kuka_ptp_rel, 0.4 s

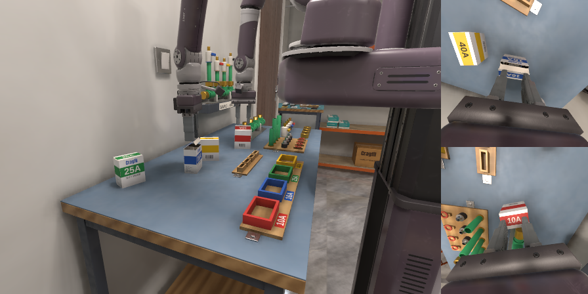R joints 17 29 32 112 -2 7 57, 350 -281 964, 0 0 -100, 95 31 0, 32. L joints -25 56 -6 114 2 17 37, 412 26 963, -1 -1 -100, -25 97 0, 32. Torso joints 846. Base. Camera 56 609 1121, 39 -88 -28, -91 -41 0

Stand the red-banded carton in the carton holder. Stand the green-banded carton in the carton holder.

R: PTP_REL {A1 -0.08, A2 -0.17, A3 0.01, A4 0.17, A5 0.01, A6 0.02, A7 0.07}
L: PTP_REL {A1 -0.05, A2 -0.01, A3 0.00, A4 -0.01, A5 0.02, A6 0.05, A7 0.03}
